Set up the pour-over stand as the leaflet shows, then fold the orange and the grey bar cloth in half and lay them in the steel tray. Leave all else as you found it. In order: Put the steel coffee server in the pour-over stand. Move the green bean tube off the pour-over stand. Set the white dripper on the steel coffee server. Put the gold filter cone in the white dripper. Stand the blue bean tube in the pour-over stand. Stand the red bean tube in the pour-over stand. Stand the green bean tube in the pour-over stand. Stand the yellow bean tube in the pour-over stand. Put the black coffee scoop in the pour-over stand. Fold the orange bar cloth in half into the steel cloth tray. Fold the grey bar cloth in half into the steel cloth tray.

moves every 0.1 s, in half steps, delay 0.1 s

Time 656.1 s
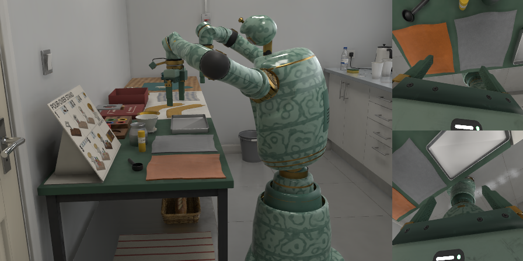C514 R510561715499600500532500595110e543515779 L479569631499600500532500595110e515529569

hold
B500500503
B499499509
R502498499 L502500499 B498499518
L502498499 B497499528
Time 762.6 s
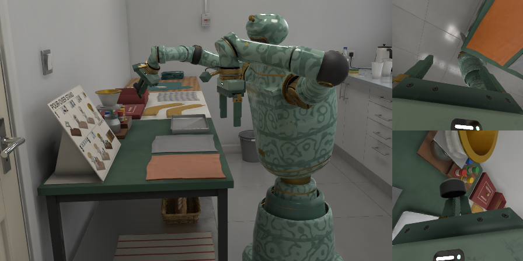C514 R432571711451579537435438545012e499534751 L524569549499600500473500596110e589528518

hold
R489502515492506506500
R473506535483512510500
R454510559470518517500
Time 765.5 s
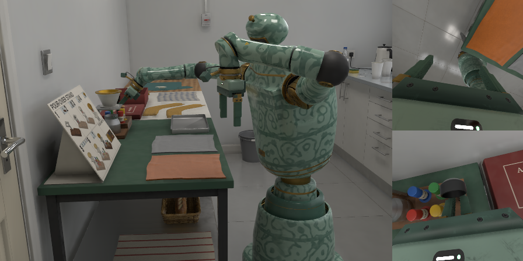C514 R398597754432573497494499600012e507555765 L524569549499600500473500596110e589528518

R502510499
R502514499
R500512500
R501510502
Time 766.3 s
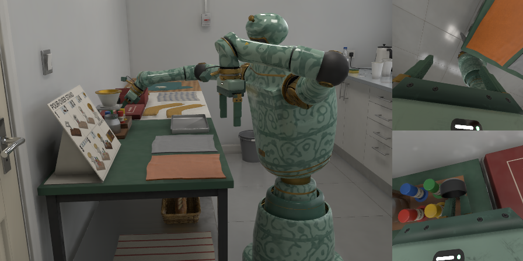C514 R398602754432573497494498600012e507556765 L524569549499600500473500596110e589528518

R500510500
R500510500
R500510500
R503510500
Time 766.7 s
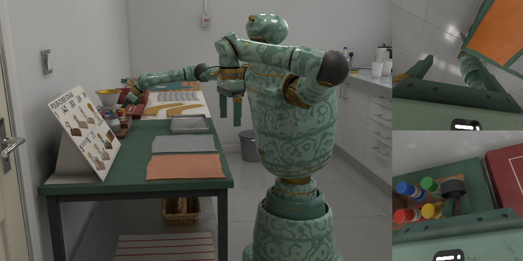C514 R398604754432573497494498600012e507557765 L524569549499600500473500596110e589528518

R503512500
R501516502
R500500500500500500500
R500500500500500497500
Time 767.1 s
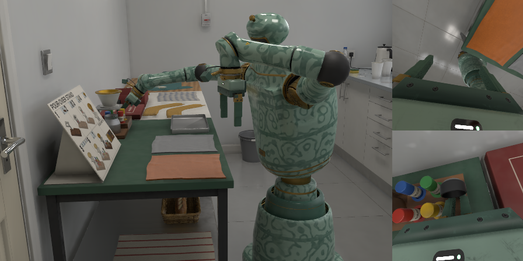C514 R398605754430572497494499600012e507557765 L524569549499600500473500596110e589528518

hold
hold
hold
hold
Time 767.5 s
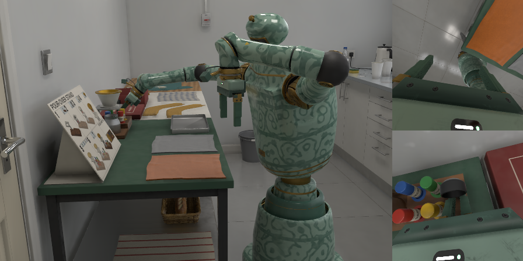C514 R398605754431572497494498600012e507557765 L524569549499600500473500596110e589528518

R501502502500500497516 L495504504500508500460
R503500500 L489510505500518500460e483512497
R511490502 L477520509500534500460e470518497
R520476500500500500517 L469530512500546500474e464516499
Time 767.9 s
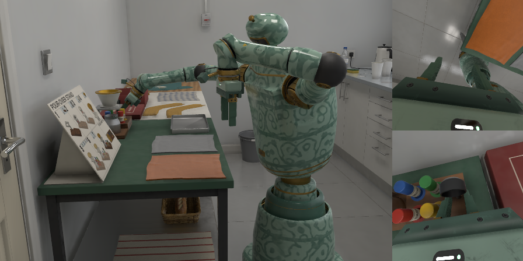C514 R398605754432573497494498600028e507557765 L522571550499600500482500598061e587529518

R538460497500498500500 L465536516500556500500e460510502
R553450488503494498500 L460536517500558500500
R570458456510486493500 L459536518501560502500
R579474422518478487500 L457536516501560502500
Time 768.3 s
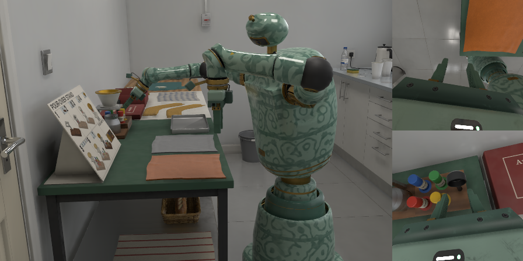C514 R407596753433574497492496600045e514554770 L514578553500600500522500598045e579531518

R584484401523474483500 L456536515501562502500
R583488397523470481500 L457536516501562502500
R581492394522470479500 L457536516498562501500
R576496390520470480500 L457536516498560501500
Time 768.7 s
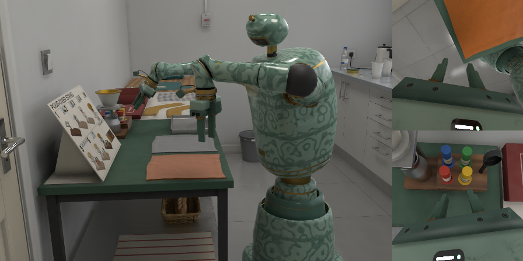C514 R424593733442581497472483594045e518553773 L505586557500600500562500579045e569536520

R573498387519468481500e467482475 L457538516501560502500
R571500384519466481500 L459540515501560502500
R571502384519466481500 L461540514501562502500
R568506383517468480500 L463542514501560502500
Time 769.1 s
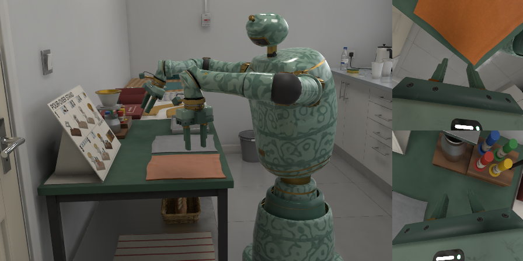C514 R439593710453588498449475582045e512550769 L496594560500600500589500545045e560541522

R565508383516466481500 L468546514501558502500
R564510381515466479500e440474428 L473550510500552503500
R564510381513466481500e440470415 L482554506498536501500
R562510382513466481500 L491554504498520501500
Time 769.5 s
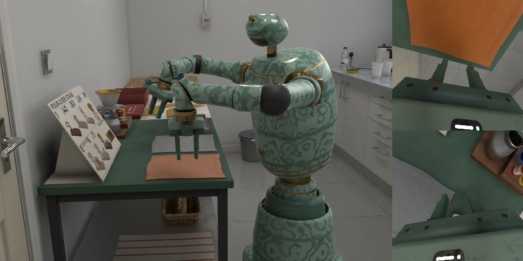C514 R452595686465594499428474565045e500546756 L490604562500600500600500507045e553549525

R562512382511464482500 L497542502
R561512383509464481500 L500528500501502502500
R562514382507464482500 L500514500
R561514383507466482500
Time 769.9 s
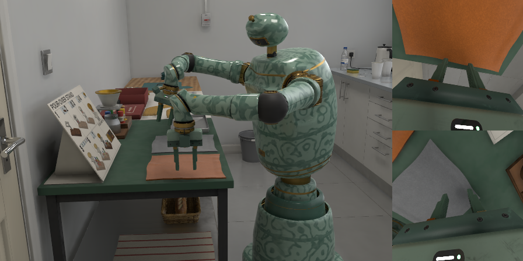C514 R465598661478598499412480542045e489541736 L489613563500600500600500502045e551554526

R562516385504464482500
R562514385504464482500
R563516387501464482500
R560518389501466482500
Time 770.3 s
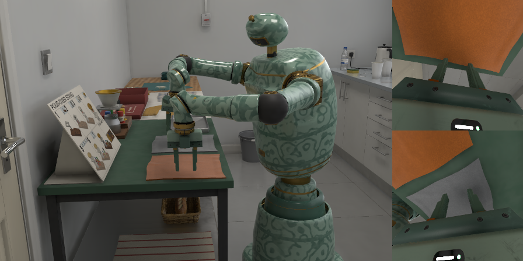C514 R478601637491600501402491517045e484542712 L489613563500600500600500502045e551555525

R551528408499470486500
R539536434500478490500
R521544465
R506544488
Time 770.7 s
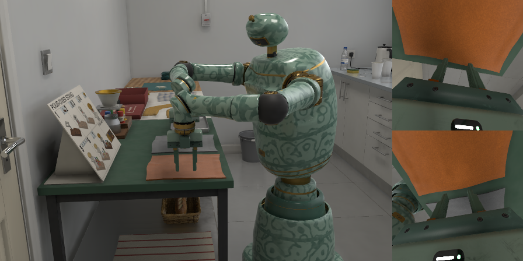C514 R488608620501600501400501498045e485547693 L489613562500600500600500502045e551555525

R500530500
hold
L503498500
hold
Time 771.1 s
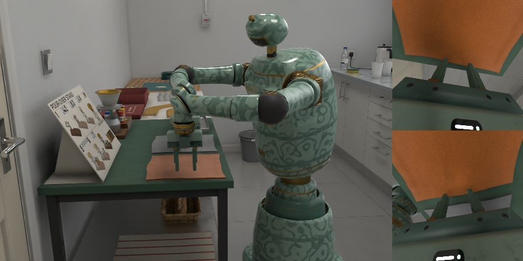C514 R488613619501600501400501498045e485551691 L489613563500600500600500502045e551555525

hold
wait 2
R500500503
hold
hold
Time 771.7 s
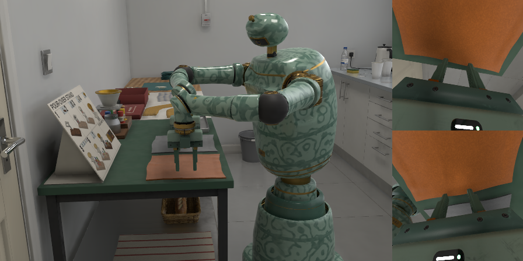C514 R488613619501600501400501498045e485552691 L489613562500600500600500502045e552555525

hold
R499506498 L497506500
R494520492498498501500 L490520500500502500500
R493528490 L488528501
R496526495 L494528502
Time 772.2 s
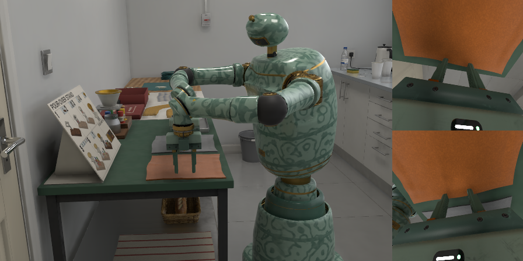C514 R487616618500600500400500498045e485553691 L488615562500600500600500501045e551556526

R500518500 L500518500
R501512502 L503512500
R500508500 L502508499
R500508500 L502508499
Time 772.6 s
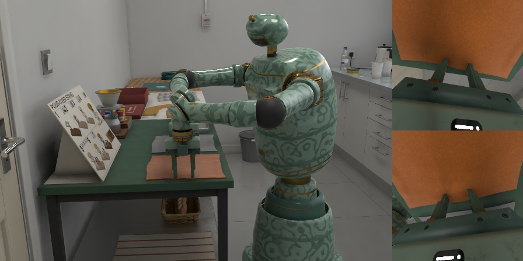C514 R487619618500600500400500498045e485556690 L487619563500600500600500501045e550558526

R500506500500500500490 L502506499499500498490
R502506499500500500490 L500506497499500498490
R502504499500500500490 L502506499500500500490
R503504500500500500490 L502504499500500500490
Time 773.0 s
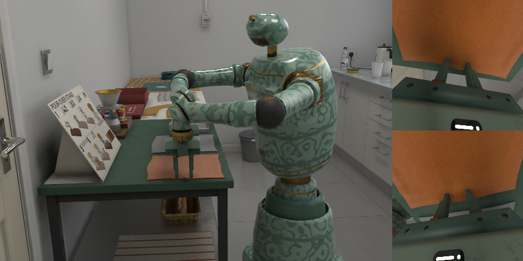C514 R487619618500600500400500498036e485556690 L487619563500600500600500501035e550559527

R502504499502500499490 L502504499499500498490
R502504499502500499490 L502504499499500498490
R502504499500500500490 L502504499500500500491
R501504502500500500491
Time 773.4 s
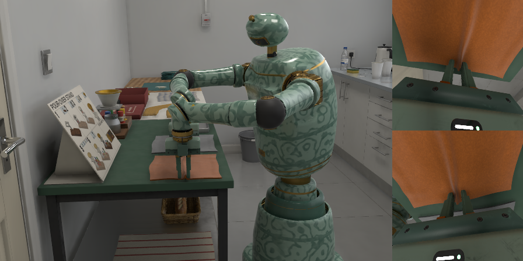C514 R487619618500600500400500498018e485556690 L487619562500600500600500501009e550559527

R501504502499500498491 L502504499500500500495
R500504500
L500504497
hold
hold
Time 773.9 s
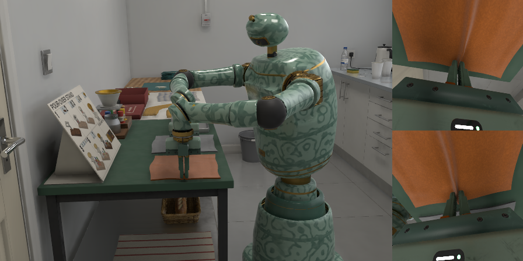C514 R487619618500600499400500498008e485556690 L487619562499600500600501501005e550559526

R500490500 L500492497
R500476500 L500476497
R502450499500500500495 L500450500
R502426499 L501428502
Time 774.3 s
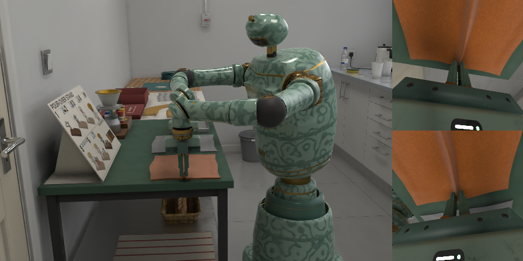C514 R487616617500600500400500498007e485555690 L487616562500600500600500501004e550558526

R500412500 L500414500
R498412501 L498412501
R492416509502498499500 L494416509500498497500
R484424519502496499500 L491424519499496498500
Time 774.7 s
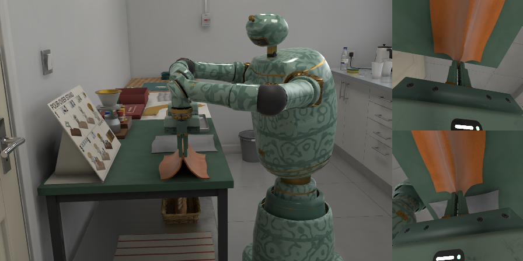C514 R486598617500600499400500498004e486544691 L487598562499600500600501501004e551549526

R469438532500492500500 L483438535499490498500
R454450546500488500500 L476452548500488500500
R439466562500484500500 L467466564500484500500
R427476576500480500500 L462476577500482500500
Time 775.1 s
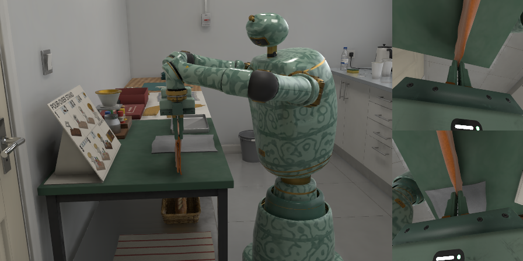C514 R479586625500600499400500491004e486536696 L483586570500600500600500508004e545540531

R418484585501478502500 L456484589500478500500
R413488588501478502500 L454488593500478503500
R412490587501478502500 L454488596500478503500
R412490587501478502500 L455490598500478503500
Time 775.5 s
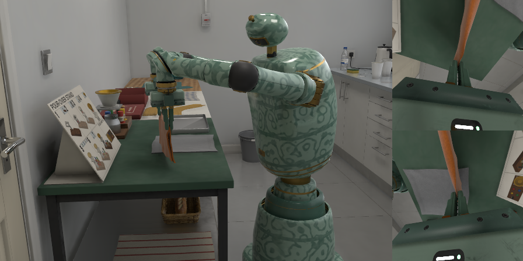C514 R461583642501600499403500476004e485538709 L473583589500600499597500523004e534535545

R411488585501478502500 L453490599500476500500
R414490583500478500500 L452490597501476502500
R423490574501480502500 L456490589500480503500
R434492566501482502500 L462492577500482503500
